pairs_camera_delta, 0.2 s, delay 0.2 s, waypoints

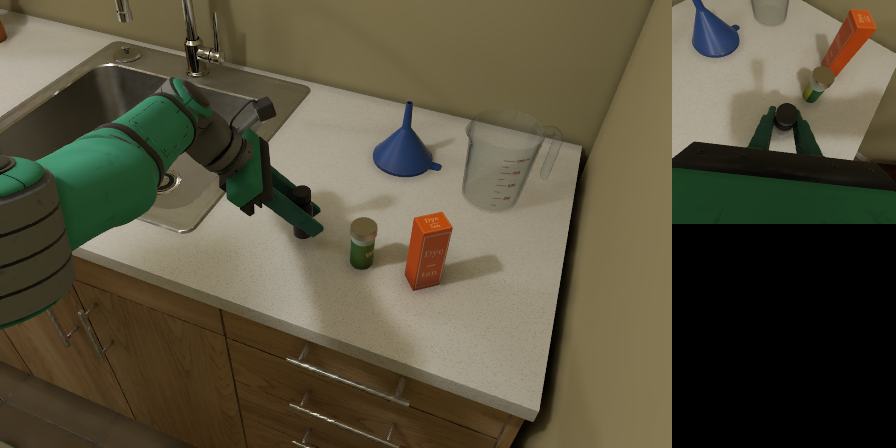R -39 -8 908, 62 50 61, 14 70 -70, 31. Camera 678, 2 -71 -70

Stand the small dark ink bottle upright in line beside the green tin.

position x=+1 y=+18 z=+8 rotation rx=-0.1 ry=+0.3 rz=+0.2 grip=-2
